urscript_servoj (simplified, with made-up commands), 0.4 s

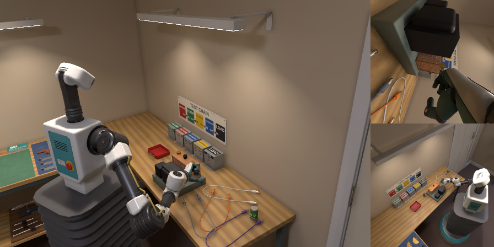R joints -36 47 121 -36 -20 12, 397 -357 120, 71 -51 -49, 64 76 11, 13, tips 17 27 107, 18 67 108, 6 43 74, -10 40 66, -21 39 60. Torso joints 363. Base. Camera -679 -1017 997, 75 51 -41, 54 -84 -6
servoj([-0.6196, 0.8192, 2.1125, -0.6214, -0.3453, 0.2065])
rq_move(220)
set_thumb([0.017, 0.027, 0.107])
set_index([0.018, 0.067, 0.108])
set_middle([0.006, 0.043, 0.074])
set_ring([-0.010, 0.040, 0.066])
set_little([-0.021, 0.039, 0.060])
set_torso([0.363])
set_base([0.000, 0.000, 0.0000])

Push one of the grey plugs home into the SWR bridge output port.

servoj([-0.6253, 0.7663, 2.1516, -0.5196, -0.4386, 0.3637])
rq_move(221)
set_thumb([0.017, 0.027, 0.106])
set_little([-0.021, 0.039, 0.059])
